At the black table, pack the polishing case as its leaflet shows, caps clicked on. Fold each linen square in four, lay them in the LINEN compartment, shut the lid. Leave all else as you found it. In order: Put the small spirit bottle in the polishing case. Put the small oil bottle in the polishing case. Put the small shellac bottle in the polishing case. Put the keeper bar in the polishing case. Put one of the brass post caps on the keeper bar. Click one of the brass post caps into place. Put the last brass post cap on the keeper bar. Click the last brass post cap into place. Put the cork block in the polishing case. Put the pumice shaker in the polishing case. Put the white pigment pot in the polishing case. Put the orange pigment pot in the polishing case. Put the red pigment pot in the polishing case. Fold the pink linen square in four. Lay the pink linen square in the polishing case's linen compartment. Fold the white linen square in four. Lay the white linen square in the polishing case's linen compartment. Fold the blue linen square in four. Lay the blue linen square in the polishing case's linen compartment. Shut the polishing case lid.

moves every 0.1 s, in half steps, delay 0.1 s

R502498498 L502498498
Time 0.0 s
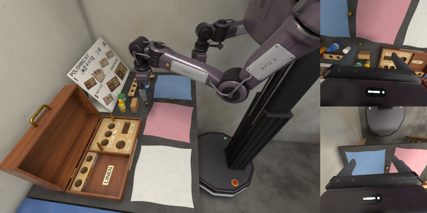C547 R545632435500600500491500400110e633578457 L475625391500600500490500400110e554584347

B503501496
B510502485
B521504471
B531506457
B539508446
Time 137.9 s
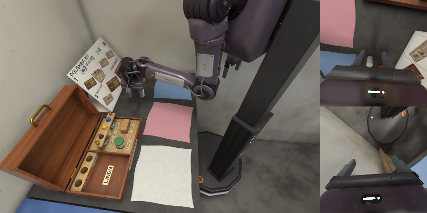C547 R598647447500600500420500440110e675569407 L457652416501599516400499509051e538604373

L517506572506500500500e488500524
L511504540504500500500e488500514
L504500512e492500506
L502498500500500500497e492500502
L502500508502500500500e494500506
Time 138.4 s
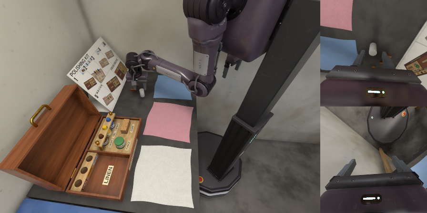C547 R598647448500600500420500440110e675569407 L461654429501598520400500509051e536605376

L504502522e496500514
L506502520
L504500508
hold
hold
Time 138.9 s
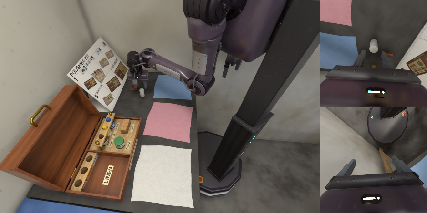C547 R598647448500600500420500440110e675569407 L461654433502598520400500509048e535604378

hold
L500498498
hold
hold
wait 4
L500500496
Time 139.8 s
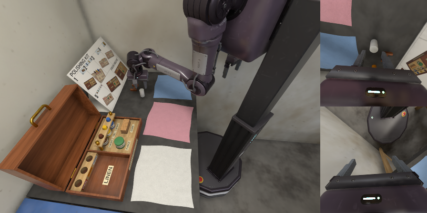C547 R598647447500600500420500440110e675569407 L461654433502598521400500509048e535604378

hold
hold
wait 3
Le488500506
hold
Le484502506
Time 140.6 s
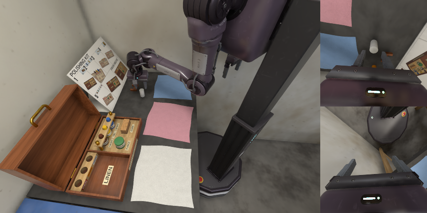C547 R598647447500600500420500440110e675569406 L461654432502598521400500509048e534604379

L500504500
L500508500
L502508498
hold
hold
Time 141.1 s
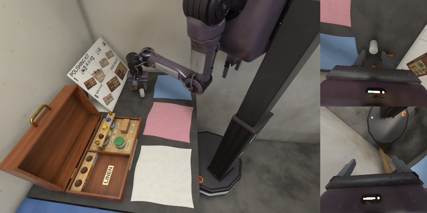C547 R598647447500600500420500440110e675569407 L461656433502598521400500509048e533604381

L500500498500500500460
L500500498500500500460
L502498498500500500460
hold
hold
L500500498500500500460
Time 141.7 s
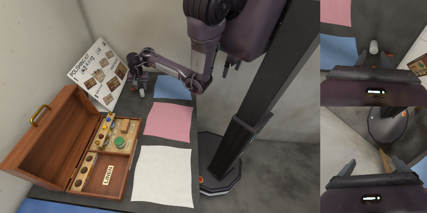C547 R598647447500600500420500440110e675569407 L461656432502598520400500509027e533604380

hold
hold
hold
hold
hold
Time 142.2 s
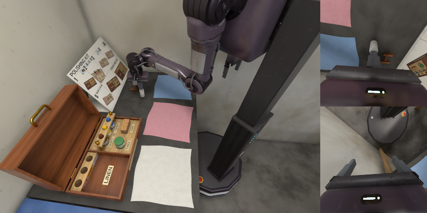C547 R598647447500600500420500440110e675569407 L461656432502598520400500509000e533604381

hold
L500498500498500500508
L500498500494500500519
L500498500490502502500
L502500498488502502532
L502500498486500500500
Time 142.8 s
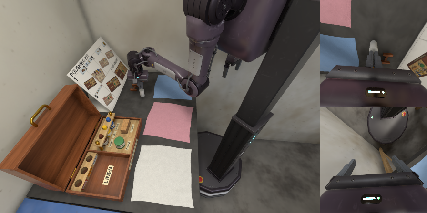C547 R598647447500600500420500440110e675569406 L461656433501599515400499510010e529605377

L502500496486500500524
L500500498486500500500
L500500498488500500505
L500498498492500500500
L502498498496500500500
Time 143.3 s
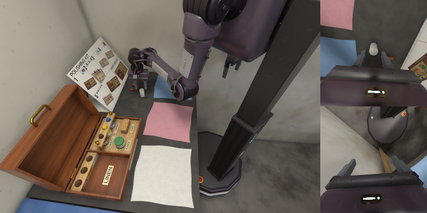C547 R598647447500600500420500440110e675569406 L461656432500600502400500510047e518605371

L502498498498500500500
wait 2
L502500498
hold
L502506500
L502514500
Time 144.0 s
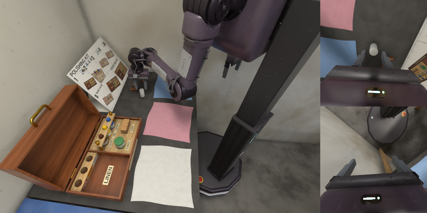C547 R598647447500600500420500440110e675569407 L461656432500600501400500510047e516604370

L502522500
L502528500498500502500
L500524498
L500514498
hold
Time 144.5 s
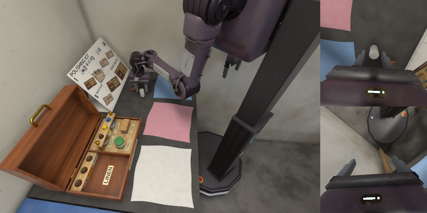C547 R598647447500600500420500440110e675569407 L461662433500600500400500510047e520605374

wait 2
L500498498500500500460
L500500500500500500460
L502500500500500500460
hold
L500498498502500500466
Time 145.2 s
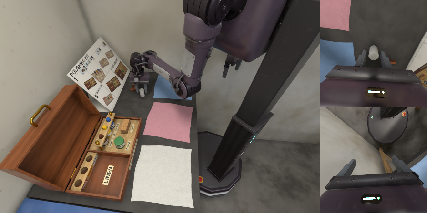C547 R598647447500600500420500440110e675569407 L461663433500600500400500510034e521605375

L500498498
L502498498500500500500
hold
hold
hold
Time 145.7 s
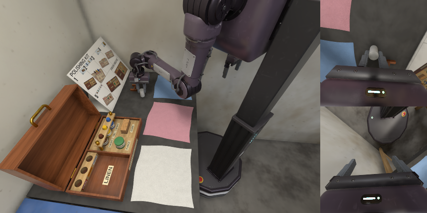C547 R598647447500600500420500440110e675569407 L461663432500600500400500510028e521605375

hold
L500478496
L498454492
L496432482
L497424470
L495438450e459488439
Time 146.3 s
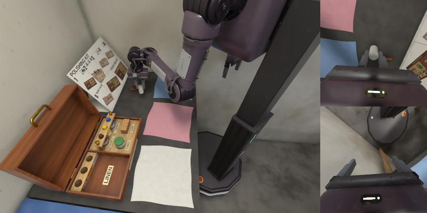C547 R598647448500600500420500440110e675569406 L461652430499600500400499510028e514604368

L491460430e483490440
L486478414e509492444
L484490404e523494448
L484494400e529494451
L484494400e533494457
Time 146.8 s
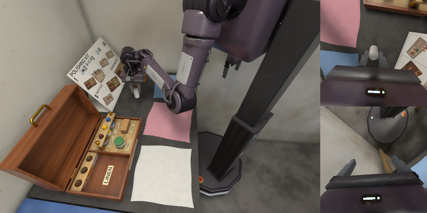C547 R598647447500600500420500440110e675569406 L457644408500600500400500510028e512602351

L484494400
L484494400e548500481
L484494400
L484494402
L480496402
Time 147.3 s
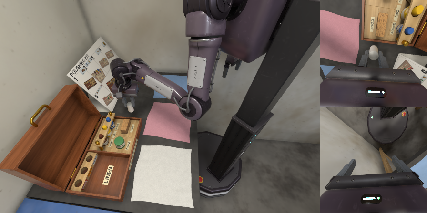C547 R598647447500600500420500440110e675569407 L452642378500600500400500510028e525601344

L476498402
L474500404
L472500404
L472498404
L472498404e486506526
